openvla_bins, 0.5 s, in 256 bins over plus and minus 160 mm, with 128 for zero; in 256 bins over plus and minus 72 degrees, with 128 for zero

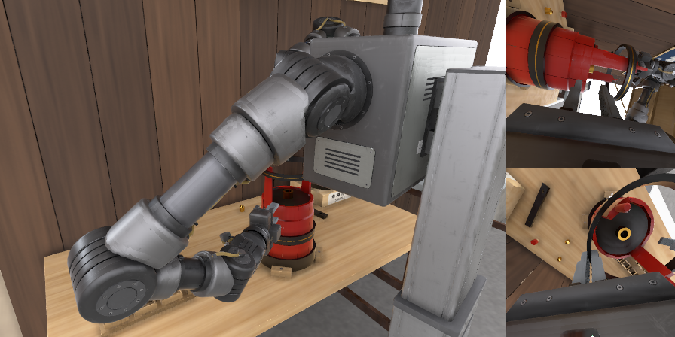R 105 -40 1027, 0 94 34, 5 34 -94, 6. L 56 123 859, 37 -32 87, 0 -94 -35, 32. Base. Camera 631, 0 -94 -35

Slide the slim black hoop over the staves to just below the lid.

128 163 141 128 128 128 0 128 128 128 128 128 128 74 128 128 128
